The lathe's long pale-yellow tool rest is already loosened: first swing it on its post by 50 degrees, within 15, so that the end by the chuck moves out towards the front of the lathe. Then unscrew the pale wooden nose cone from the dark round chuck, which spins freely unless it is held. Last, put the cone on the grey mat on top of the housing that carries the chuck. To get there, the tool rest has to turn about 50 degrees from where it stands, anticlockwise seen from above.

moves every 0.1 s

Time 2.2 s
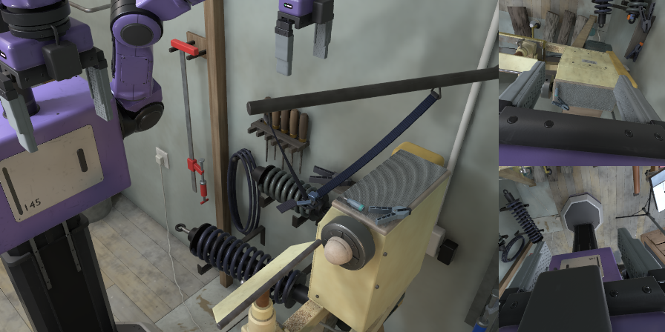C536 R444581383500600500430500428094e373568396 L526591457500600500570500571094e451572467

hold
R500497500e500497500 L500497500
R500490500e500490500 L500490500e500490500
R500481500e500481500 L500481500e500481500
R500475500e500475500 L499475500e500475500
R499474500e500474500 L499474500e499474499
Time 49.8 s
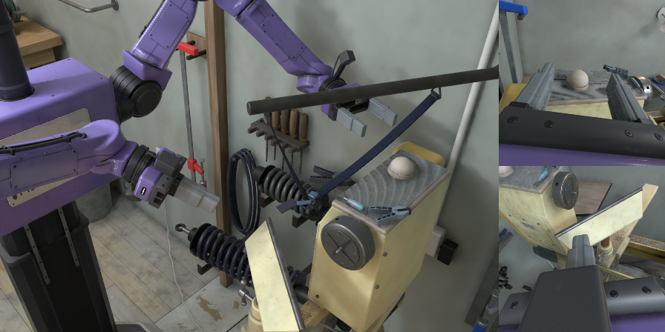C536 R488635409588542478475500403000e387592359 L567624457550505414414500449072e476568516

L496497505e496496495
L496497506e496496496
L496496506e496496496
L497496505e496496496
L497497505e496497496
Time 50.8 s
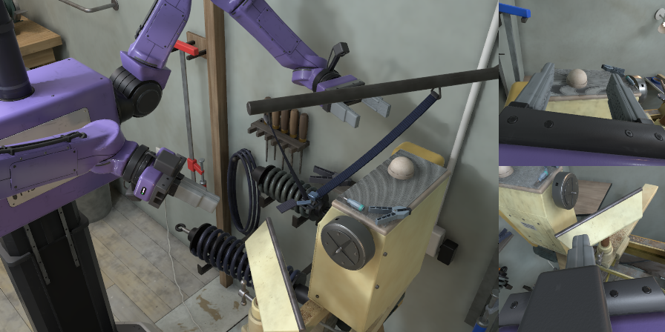C536 R488635409588541478475500403000e387592359 L565622462550505414414500450072e473565513

hold
hold
hold
hold
hold
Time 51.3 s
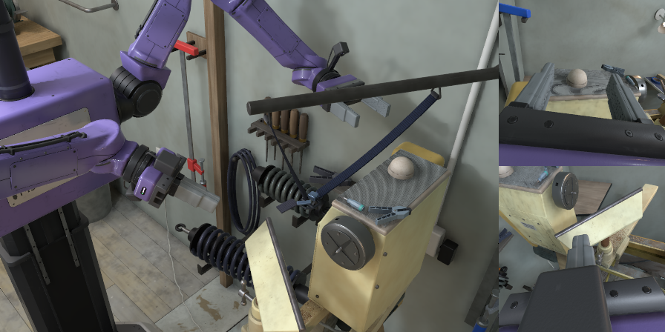C536 R488635409588542478475500403000e387592359 L565621462550505414414500450072e473565513

hold
hold
hold
hold
hold
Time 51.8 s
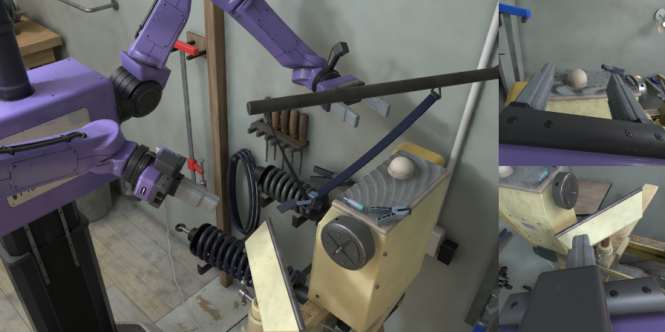C536 R488635409588541478475500403000e387592359 L565621462550505414414500450072e473565513

done
